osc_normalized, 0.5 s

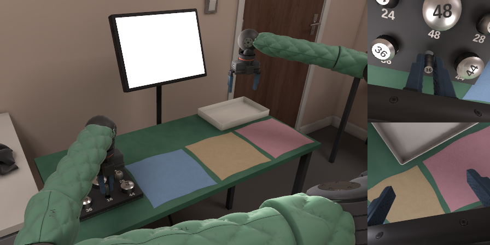R 893 30 202, 0 0 -100, 0 -100 0, 110. L 568 657 55, 0 0 -100, 27 -96 0, 15. Base. Camera -248 696 727, 83 -29 -48, -31 -95 4

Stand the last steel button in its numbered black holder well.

[0.000, 0.000, 0.000, 0.000, 0.000, 0.000, -1.00, -0.008, -0.001, -0.035, 0.000, 0.000, 0.000, 1.00, 0.000, 0.000, 0.000]
